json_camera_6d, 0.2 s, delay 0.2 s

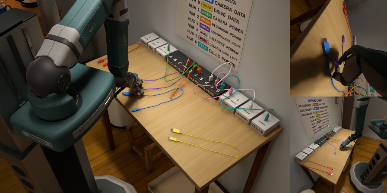R -8 -30 1336, 60 53 60, -14 -67 73, 2, tips 17 34 106, 19 58 107, 6 45 63. Base. Camera 897, -5 -73 -68
{"arm": {"position": [-0.008, -0.030, 1.336], "rotation": [-0.790, 0.522, 0.321, -0.144, -0.667, 0.731], "gripper": 0.002, "thumb": [0.017, 0.034, 0.106], "index": [0.019, 0.058, 0.107], "middle": [0.006, 0.045, 0.063]}, "base": [0.000, 0.000, 0.000]}

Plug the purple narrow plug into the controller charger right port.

{"arm": {"position": [-0.004, -0.043, 1.359], "rotation": [-0.788, 0.532, 0.309, -0.162, -0.664, 0.730], "gripper": 0.000, "thumb": [0.017, 0.037, 0.105], "index": [0.019, 0.056, 0.106], "middle": [0.006, 0.045, 0.066]}, "base": [0.000, 0.000, 0.000]}
